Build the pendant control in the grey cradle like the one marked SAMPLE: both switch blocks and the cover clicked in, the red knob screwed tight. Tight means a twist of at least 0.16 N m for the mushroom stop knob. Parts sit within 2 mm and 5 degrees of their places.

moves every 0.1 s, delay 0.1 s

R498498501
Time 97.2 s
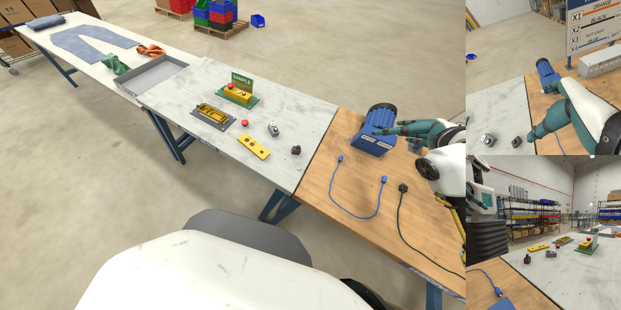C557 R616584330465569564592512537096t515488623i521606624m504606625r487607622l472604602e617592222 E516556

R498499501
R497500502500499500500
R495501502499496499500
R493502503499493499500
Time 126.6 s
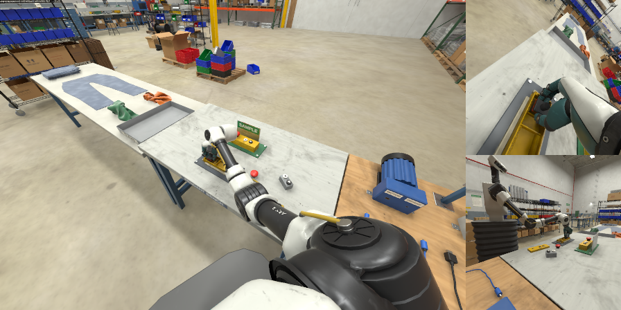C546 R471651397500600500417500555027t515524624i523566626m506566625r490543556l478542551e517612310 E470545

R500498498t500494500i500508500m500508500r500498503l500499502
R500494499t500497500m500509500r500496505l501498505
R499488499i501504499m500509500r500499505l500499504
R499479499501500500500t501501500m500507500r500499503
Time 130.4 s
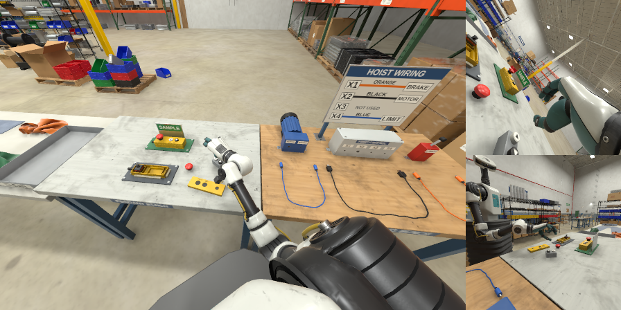C545 R474629390467564569437430534038t515520624i524573625m506574625r490540566l478539560e535633278 E470545

hold
hold
hold
R501498499497500499500t500496500i500504500m500504500
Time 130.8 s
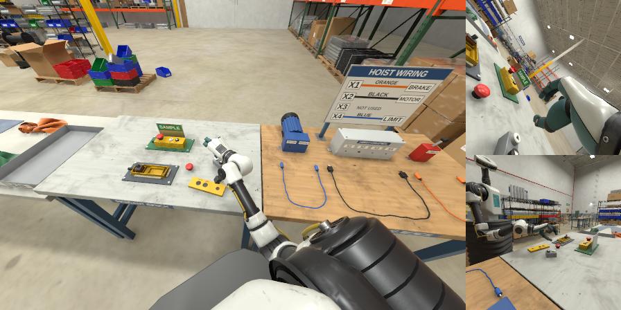C546 R474629389467564569437430535038t515520624i524573625m506574625r490540566l478539560e535633277 E470545

R501500500493500497500t500484500i500516500m500516500
R503501502487501494500t500477500i500523500m500523500
R505503502481502492500
R507504504474503490500
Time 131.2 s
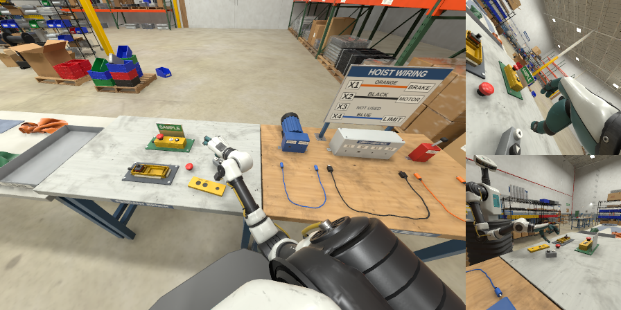C546 R476630390472576559433441545080t515500624i524595626m506595625r490540566l478539560e534632282 E470545

R508505505470503488500t500496500m500503500
R508506506468503487500
R508507505469503486500
R507510504472503487500
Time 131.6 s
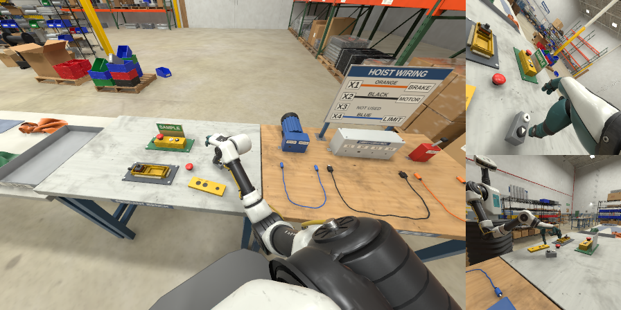C546 R479634391486595529429470564086t515496624i524597625m506597625r490540566l478539560e531627293 E470545

R506512503477502489500
R504515501484501493500
R502517500491501496500
R501515499
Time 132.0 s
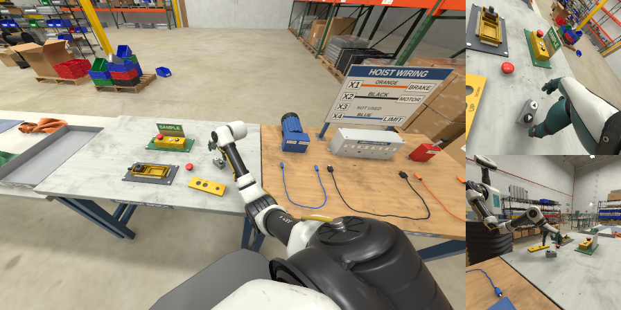C546 R482640391499600502429498570086t515496624i524597625m506598625r490540566l478539560e525619304 E470545

R500512498
R499507498
hold
hold
